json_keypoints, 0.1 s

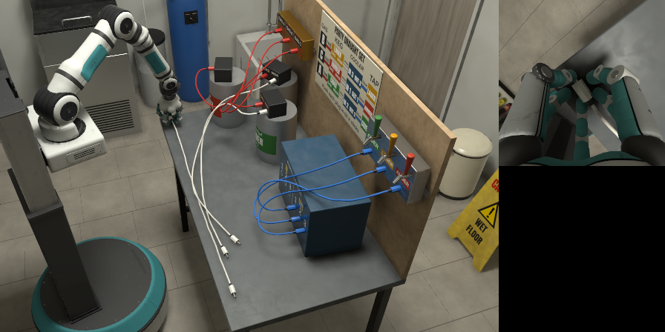R 559 255 20, 6 22 -97, -24 -94 -23, 34, tips 0 -25 146, 23 -7 146, 15 20 146, -14 20 146, -23 -8 146. Base. Camera -143 -1522 1452, 39 62 -68, 85 -53 0
{"arm": {"points": [552.2, 229.1, 137.0, 565.3, 280.7, 26.2, 552.2, 230.0, 14.0], "thumb": [0.0, -25.5, 146.1], "index": [22.8, -7.1, 145.8], "middle": [14.8, 19.7, 146.0], "ring": [-14.3, 19.9, 146.1], "little": [-23.4, -7.8, 146.1]}, "base": [0.0, 0.0, 0.000]}

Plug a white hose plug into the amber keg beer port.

{"arm": {"points": [550.9, 219.4, 135.9, 565.4, 278.2, 29.0, 552.8, 229.7, 13.5], "thumb": [0.0, -24.8, 145.3], "index": [23.3, -7.2, 145.7], "middle": [14.5, 19.7, 145.8], "ring": [-14.1, 20.0, 145.8], "little": [-23.5, -7.7, 145.4]}}
